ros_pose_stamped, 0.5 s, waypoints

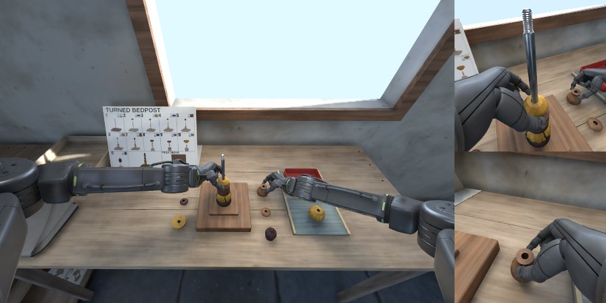R 586 -154 829, 7 57 -82, 99 -12 0, 19, tips 12 16 105, 13 57 106, 5 38 53, -8 36 47, -18 35 43. L 520 17 950, 0 -57 -82, -100 2 -2, 27, tips 13 -13 105, 13 -69 106, 5 -37 63, -8 -34 55, -18 -32 50. Base. Head 0 42. Camera 138 -1 1433, 74 0 -67, 0 -100 0
right_pose: {position: {x: 0.5859, y: -0.1540, z: 0.8291}, orientation: {x: -0.714, y: -0.631, z: -0.229, w: 0.199}}
right_gripper: {position: 0.0186}
right_thumb: {thumb_x: 0.0125, thumb_y: 0.0163, thumb_z: 0.1048}
right_index: {index_x: 0.0128, index_y: 0.0572, index_z: 0.1057}
right_middle: {middle_x: 0.0052, middle_y: 0.0378, middle_z: 0.0531}
right_ring: {ring_x: -0.0081, ring_y: 0.0360, ring_z: 0.0467}
right_little: {little_x: -0.0184, little_y: 0.0348, little_z: 0.0431}
left_pose: {position: {x: 0.5202, y: 0.0169, z: 0.9496}, orientation: {x: 0.666, y: -0.683, z: 0.217, w: 0.209}}
left_gripper: {position: 0.0273}
left_thumb: {thumb_x: 0.0128, thumb_y: -0.0130, thumb_z: 0.1048}
left_index: {index_x: 0.0130, index_y: -0.0689, index_z: 0.1055}
left_middle: {middle_x: 0.0055, middle_y: -0.0369, middle_z: 0.0626}
left_ring: {ring_x: -0.0079, ring_y: -0.0340, ring_z: 0.0552}
left_little: {little_x: -0.0179, little_y: -0.0323, little_z: 0.0496}
base: {forward: 0.0000, left: 0.0000, turn_left: 0.000}
head: {pan: 0.001, tilt: 0.735}

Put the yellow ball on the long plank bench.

right_pose: {position: {x: 0.5858, y: -0.1541, z: 0.8290}, orientation: {x: -0.714, y: -0.631, z: -0.229, w: 0.199}}
right_gripper: {position: 0.0553}
right_thumb: {thumb_x: 0.0124, thumb_y: -0.0087, thumb_z: 0.1040}
right_index: {index_x: 0.0127, index_y: 0.0865, index_z: 0.1049}
right_middle: {middle_x: 0.0052, middle_y: 0.0364, middle_z: 0.0612}
right_ring: {ring_x: -0.0081, ring_y: 0.0335, ring_z: 0.0543}
right_little: {little_x: -0.0185, little_y: 0.0340, little_z: 0.0486}
left_pose: {position: {x: 0.5201, y: 0.0167, z: 0.9495}, orientation: {x: 0.665, y: -0.683, z: 0.218, w: 0.209}}
left_gripper: {position: 0.0071}
left_thumb: {thumb_x: 0.0135, thumb_y: -0.0264, thumb_z: 0.1022}
left_index: {index_x: 0.0137, index_y: -0.0522, index_z: 0.1030}
left_middle: {middle_x: 0.0055, middle_y: -0.0369, middle_z: 0.0596}
left_ring: {ring_x: -0.0089, ring_y: -0.0340, ring_z: 0.0522}
left_little: {little_x: -0.0170, little_y: -0.0333, little_z: 0.0476}
base: {forward: -0.0002, left: 0.0002, turn_left: 0.000}
head: {pan: -0.002, tilt: 0.735}
